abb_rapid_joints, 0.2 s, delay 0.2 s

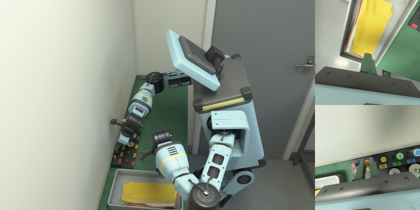R joints 103 -4 -95 76 -125 80 -94, 552 99 82, 49 0 -87, -1 -100 0, 13. L joints 105 78 -80 142 -87 94 -106, 304 309 152, 0 0 -100, 17 -99 0, 0. Torso joints 456. Base. Camera 245 1122 1148, 7 -79 -60, -100 -9 0
T_ROB_R: MoveAbsJ [103.4,-4.2,-95.4,76.3,-125.3,80.1,-94.2], vmax, fine, tool0;
T_ROB_R: g_MoveTo 12.9;
T_ROB_L: MoveAbsJ [105.0,78.3,-80.2,142.3,-87.1,93.5,-106.5], vmax, fine, tool0;
T_ROB_L: g_MoveTo 0.0;
Set_torso [456.2];
Set_base [0.0,0.0,0.0];

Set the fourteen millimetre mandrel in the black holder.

T_ROB_R: MoveAbsJ [103.2,-4.1,-95.6,76.5,-125.5,80.0,-93.9], vmax, fine, tool0;
T_ROB_R: g_MoveTo 0.2;
Set_base [-0.1,0.2,0.0];
